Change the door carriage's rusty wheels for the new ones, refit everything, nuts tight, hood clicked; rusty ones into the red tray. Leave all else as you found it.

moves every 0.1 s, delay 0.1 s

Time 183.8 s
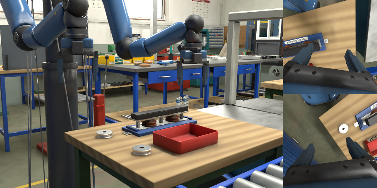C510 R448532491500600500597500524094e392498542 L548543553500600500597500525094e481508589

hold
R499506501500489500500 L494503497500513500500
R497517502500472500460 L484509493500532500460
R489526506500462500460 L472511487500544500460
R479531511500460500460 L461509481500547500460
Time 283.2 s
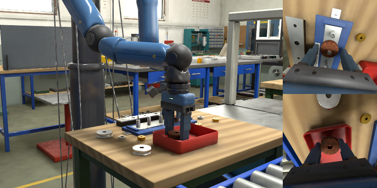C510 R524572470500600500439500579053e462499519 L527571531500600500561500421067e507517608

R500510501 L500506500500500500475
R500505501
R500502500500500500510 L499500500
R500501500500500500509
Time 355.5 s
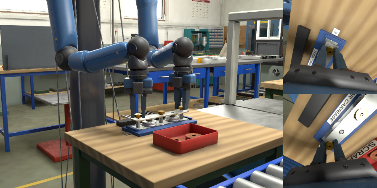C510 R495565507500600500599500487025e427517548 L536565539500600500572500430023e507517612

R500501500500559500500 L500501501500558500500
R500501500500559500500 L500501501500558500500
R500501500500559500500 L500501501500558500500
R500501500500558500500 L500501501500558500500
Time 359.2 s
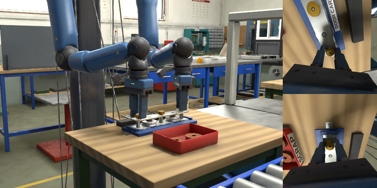C510 R495565507500600500422500562032e427517548 L536565539500600500474500597031e507517612

R500500500500443499500 L500500500500443500500
R500500500500442499500 L500500500500443500500
R500499500500442500500 L500499500500442500500
R500500501500446500482 L500499500500446500482
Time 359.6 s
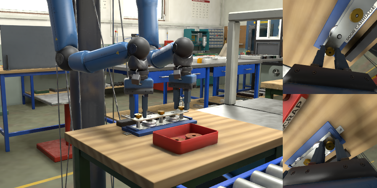C510 R495565507500600500402500478032e427517548 L536565539500600500409500541031e507517612

R500500500500464500500 L500500500500464500500
R499500500500484500500 L500500500500484500500
R500500500500495500500 L500500500500495500500
R500500500500503500500 L500500500500503500500
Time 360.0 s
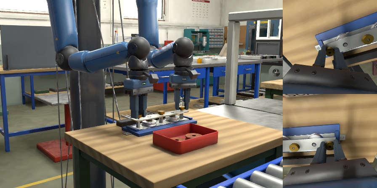C510 R495565507500600500429500430024e427517548 L536565539500600500401500486025e507517612

R500500500500525500500 L500500500500525500500
R500500500500547500500 L500500500500547500500
R500500500500557500500 L500500500500557500500
R500500500500558500500 L500500500500558500500
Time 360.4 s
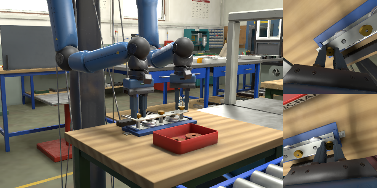C510 R495565507500600500408500460023e427517548 L536565539500600500403500523025e507517612

R500500501500558500500 L500500500500558500500
R500500501500558500500 L501500500500558500500
R500500500500558500500 L501500500500558500500
R500500500500558501500 L501500500500558500500
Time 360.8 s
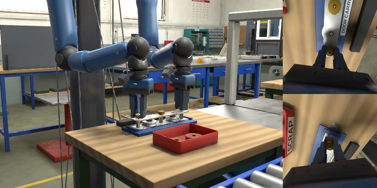C510 R495565507500600500411500546023e427517548 L536565539500600501457500590025e507517612

R500500500500559501500 L501500500500559500500
R500500500500559500500 L501500499500559500500
R500500500500558500500 L501500499500558500500
R500500500500558501500 L501500499500558500500
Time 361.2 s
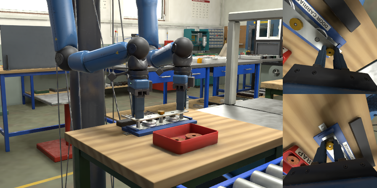C510 R495565507501600500481500598023e427517548 L536565539500600500544500590025e507517612

R501500500500559501500 L501500499500559500500
R501500500500558500500 L501500499500558500500
R501500500500558500500 L501500499500558500500
R500500500500558500500 L500500499500558500500
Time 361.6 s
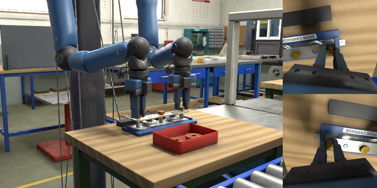C510 R495565507500600500565500576023e427517548 L536565539500600500597500522025e507517612

R500500500500558500500 L500500498500558500500
R500500500500559500500 L500500498500559500500
R500500500500559500500 L500500499499559500500
R500500500500558500500 L500500499499558501500
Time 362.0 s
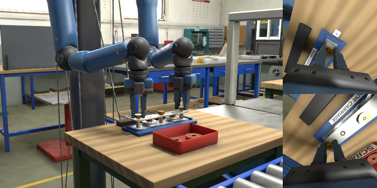C510 R495565507500600500600500497023e427517548 L536565539500600500578500438025e507517612

R500500500500558500500 L499500499500558500500
R500500500500558501500 L499500499500558500500
R500500500500558501500 L499500499500558500500
R500500500500558500500 L499500499500559500500
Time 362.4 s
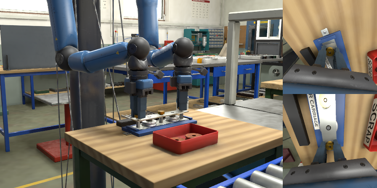C510 R495565507500600500560500420023e427517548 L536565539500600500500500400025e507517612

R500500500500558500500 L499500500500559501500
R500500500500554500510 L499500500500554501510
R500500500500534500508 L499500500500533500507
R500500500500512500500 L499500500500511500500
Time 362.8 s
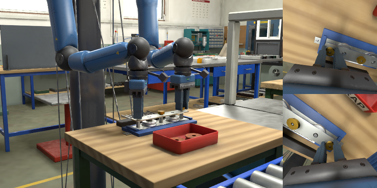C510 R495565507500600500478500403023e427517548 L536565539500600500424500435025e507517612

hold
L500500500500500500500
hold
hold
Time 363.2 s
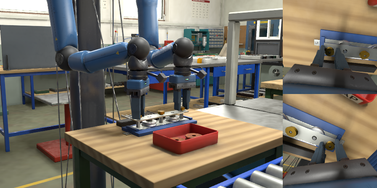C510 R495565507500600500467500405031e427517548 L536565539500600500417500444032e507517612

hold
R500500500500475500500 L500500500500475500500
R499500500500451500500 L500500500500451500500
R499499500500443500500 L500499500500443500500
R500499500500442500500 L500499500500442500500
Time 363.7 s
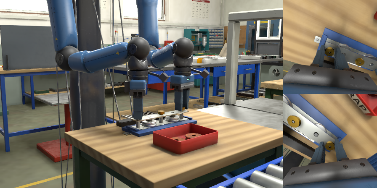C510 R495565507500600500504500400031e427517548 L536565539500600500443500418032e507517612

R500500500500442500500 L500500500500442500500
R500500500500442500500 L500500500500442500500
R500500500500443500500 L500500501500443500500
R500500501500443500500 L500499501500443500500
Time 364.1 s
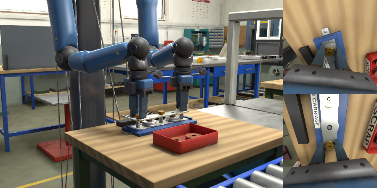C510 R495565507500600500580500441031e427517548 L536565539500600500529500404032e507517612

R500499501500442500500 L500499500500442500500
R500499500500442500500 L500500500500442500500
R500500500500442500500 L499500500500442500500
R500500500501443500500 L499500500500443500500
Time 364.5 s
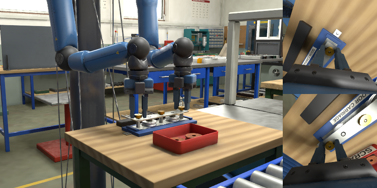C510 R495565507500600500597500525031e427517548 L536565539500600500592500462032e507517612

R500500500501443500500 L500499500500443500500
R500500500500442500500 L500499500500442500500
R500499500499442500500 L500500500500442500500
R500499500500442500500 L500500500500442500500
